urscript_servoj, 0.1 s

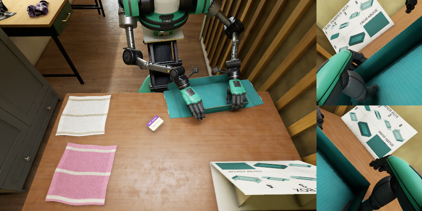R joints 52 7 -44 80 12 -55 25, 653 53 57, 32 13 -94, 87 36 34, 96, tips 14 -12 123, 21 106 124, 4 106 125, -13 107 122, -28 104 102. L joints 36 54 -38 99 27 -35 38, 629 270 26, 41 -7 -91, -90 12 -41, 42, tips 16 -23 123, 21 -82 125, 4 -79 125, -12 -75 122, -27 -88 109. Torso joints 229. Base. Camera 1051 -212 774, -54 9 -84, 17 99 0
servoj([0.8997, 0.1157, -0.7758, 1.4018, 0.2089, -0.9593, 0.4445]) # right
rq_move(0) # right
set_thumb([0.014, -0.012, 0.123]) # right
set_index([0.021, 0.106, 0.124]) # right
set_middle([0.004, 0.106, 0.125]) # right
set_ring([-0.013, 0.107, 0.122]) # right
set_little([-0.028, 0.104, 0.102]) # right
servoj([0.6293, 0.9381, -0.6572, 1.7204, 0.4626, -0.6180, 0.6595]) # left
rq_move(142) # left
set_thumb([0.016, -0.023, 0.123]) # left
set_index([0.021, -0.082, 0.125]) # left
set_middle([0.004, -0.079, 0.125]) # left
set_ring([-0.012, -0.075, 0.122]) # left
set_little([-0.027, -0.088, 0.109]) # left
set_torso([0.229])
set_base([0.000, 0.000, 0.0000])

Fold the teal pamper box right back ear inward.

servoj([0.9138, 0.0589, -0.7918, 1.3565, 0.1673, -0.9622, 0.4701]) # right
set_thumb([0.016, -0.013, 0.123]) # right
set_middle([0.004, 0.106, 0.126]) # right
servoj([0.6172, 0.9241, -0.6608, 1.6995, 0.4437, -0.6006, 0.6648]) # left
rq_move(124) # left
set_thumb([0.015, -0.015, 0.124]) # left
set_index([0.021, -0.080, 0.125]) # left
set_ring([-0.012, -0.074, 0.122]) # left
set_little([-0.028, -0.090, 0.109]) # left
set_base([0.000, 0.000, -0.0002])
